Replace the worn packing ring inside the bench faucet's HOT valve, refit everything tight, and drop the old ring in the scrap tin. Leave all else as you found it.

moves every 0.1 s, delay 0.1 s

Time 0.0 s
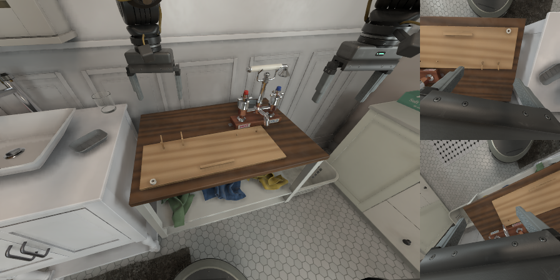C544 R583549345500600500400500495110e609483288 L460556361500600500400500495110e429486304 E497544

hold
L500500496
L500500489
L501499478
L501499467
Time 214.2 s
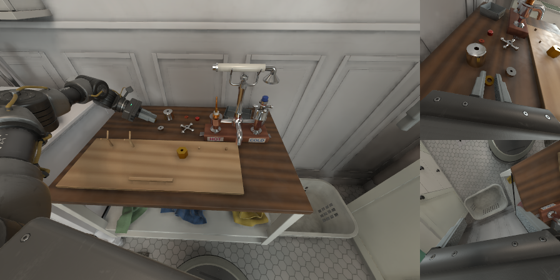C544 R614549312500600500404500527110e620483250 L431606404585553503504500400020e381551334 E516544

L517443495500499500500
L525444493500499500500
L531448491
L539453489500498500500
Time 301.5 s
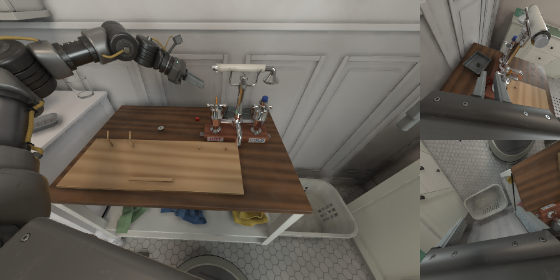C544 R614549312500600500404500527110e620483250 L493560395584554509511500401018e393528338 E516544

L532503470500499499500
L521509481
L511511491
L503509497
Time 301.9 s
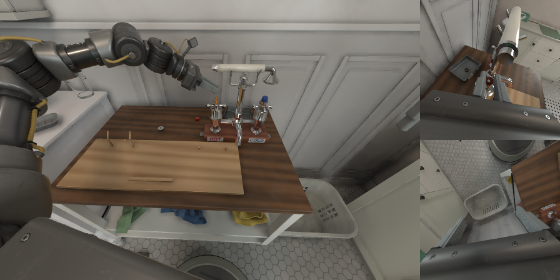C544 R614550312500600500404500527110e620483250 L506561383584553511513500401018e395528339 E516544

hold
hold
hold
hold
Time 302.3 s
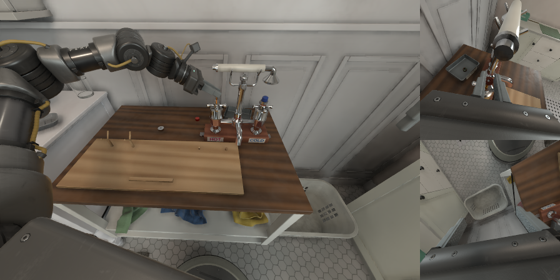C544 R614550312500600500404500527110e620483250 L507563382584553511513500401018e395530339 E516544

L499501501
L499502501
L499503500
L499504500
L500505500
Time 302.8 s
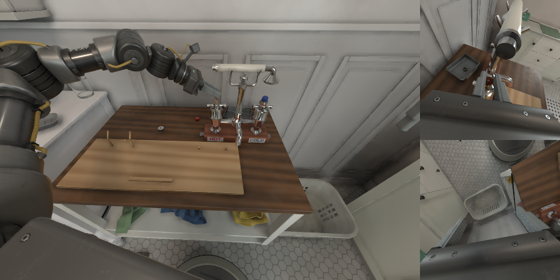C544 R614550312500600500404500527110e620483250 L506564383584553511513500401018e395530339 E516544

L500506500
L500508500
L501507500
L500505500
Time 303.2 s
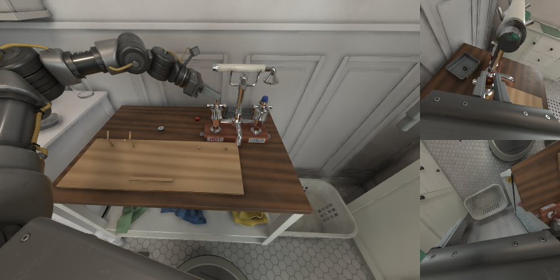C544 R614550312500600500404500527110e620483250 L506566383584553511513500401018e395531339 E516544

L500506500
L500506500
L500506500
L500505500
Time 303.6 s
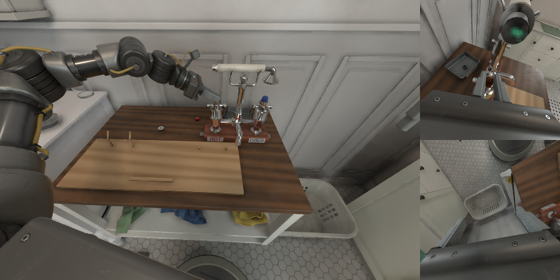C544 R614550312500600500404500527110e620483250 L506568383584553511513500401018e394533340 E516544

L500506500
L500506500
L500505500
L500503500
